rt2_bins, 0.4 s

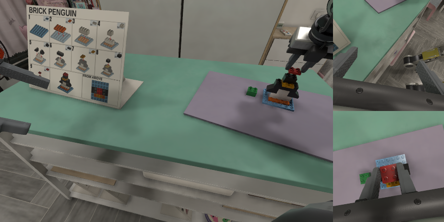R 367 -582 136, 31 -38 -87, -77 -64 0, 31. L 413 100 181, -8 -78 -62, -99 16 -7, 110. Base. Camera 117 -34 354, 68 -30 -67, -40 -92 0

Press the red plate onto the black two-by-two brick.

0 128 128 122 128 128 128 254 128 128 128 128 128 128 0 128 128 128
